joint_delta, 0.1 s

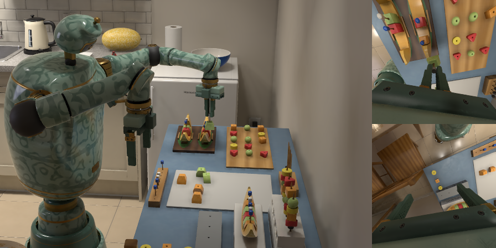R joints 136 61 -106 102 157 -129 87, 454 -344 1130, 0 0 -100, 0 100 0, 110. L joints 106 71 -96 96 128 -106 -47, 488 422 971, 3 -6 -100, 96 -26 5, 11. Torso joints 286. Base. Camera 901 -1559 1721, -23 90 -37, 97 25 1

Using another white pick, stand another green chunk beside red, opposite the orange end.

L508549515471518446430498
